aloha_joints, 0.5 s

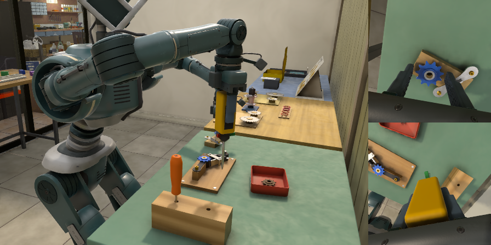R joints 114 30 -94 90 -69 97 21, 463 -111 274, 0 1 -100, 66 -76 -1, 42. L joints 102 86 -116 120 83 -77 38, 342 385 44, 0 0 -100, 5 -100 0, 57. Torso joints 347. Base. Camera 629 -897 516, -32 89 -32, 94 34 2
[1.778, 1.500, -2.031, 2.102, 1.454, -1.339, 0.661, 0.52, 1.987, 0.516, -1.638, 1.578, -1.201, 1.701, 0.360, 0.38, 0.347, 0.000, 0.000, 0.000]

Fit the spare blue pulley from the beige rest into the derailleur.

[1.778, 1.500, -2.030, 2.102, 1.455, -1.340, 0.661, 0.42, 1.989, 0.516, -1.637, 1.577, -1.200, 1.702, 0.360, 0.29, 0.347, 0.000, 0.000, 0.000]
